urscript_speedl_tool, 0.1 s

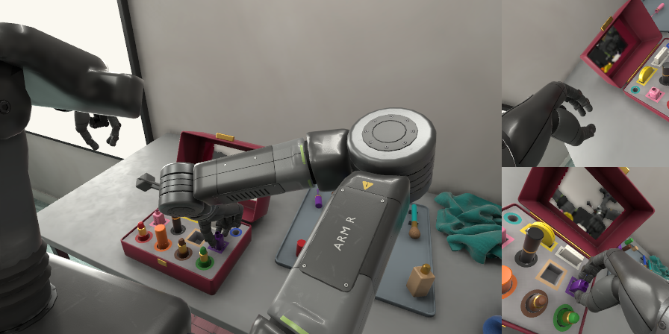R -73 481 485, 1 100 -1, 45 0 89, 20, tips 16 29 124, 24 64 125, 7 64 125, -10 42 56, -22 42 51. L -353 337 648, 0 100 -1, -72 0 -69, 21, tips 15 -29 124, 24 -65 125, 6 -65 126, -10 -40 66, -22 -39 60. Base. Camera 559, 0 53 85, 100 0 0

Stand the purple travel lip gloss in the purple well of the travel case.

speedl(in_tool([-0.025, 0.010, -0.156, 0.00, 0.00, 0.00]), a=5) # right
rq_move(186) # right
set_thumb([0.000, 0.000, 0.000]) # right
set_index([0.000, 0.000, 0.000]) # right
set_middle([0.000, 0.027, -0.001]) # right
set_ring([0.000, 0.000, 0.000]) # right
set_little([-0.004, -0.010, 0.011]) # right
speedl(in_tool([0.000, 0.000, 0.000, 0.00, 0.00, 0.00]), a=5) # left
rq_move(199) # left
set_thumb([0.000, 0.000, 0.000]) # left
set_index([0.000, 0.000, 0.000]) # left
set_middle([0.000, 0.000, 0.000]) # left
set_ring([0.000, 0.000, 0.000]) # left
set_little([0.000, 0.000, 0.000]) # left
set_base([0.000, 0.000, 0.00])
